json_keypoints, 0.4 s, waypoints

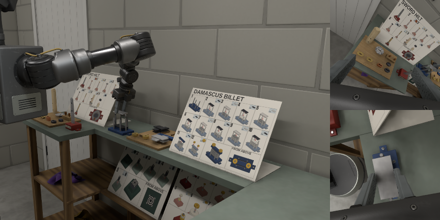R 573 -158 937, 8 36 -93, 98 -21 0, 35. L 351 426 1176, 73 -23 -64, 2 -93 36, 110. Base. Camera -618 -1226 1306, 81 54 -23, 56 -83 1
{"right": {"points": [563.8, -201.2, 1048.3, 545.9, -151.9, 936.9, 599.9, -163.3, 936.8]}, "left": {"points": [263.1, 453.6, 1252.9, 352.0, 365.3, 1198.7, 349.4, 486.7, 1152.4]}, "base": [0.0, 0.0, 0.000]}

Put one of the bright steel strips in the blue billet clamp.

{"right": {"points": [563.5, -201.9, 1008.4, 550.4, -153.6, 897.0, 594.6, -163.0, 896.9]}, "left": {"points": [263.3, 454.0, 1252.6, 352.1, 365.7, 1198.5, 349.6, 487.1, 1152.2]}}
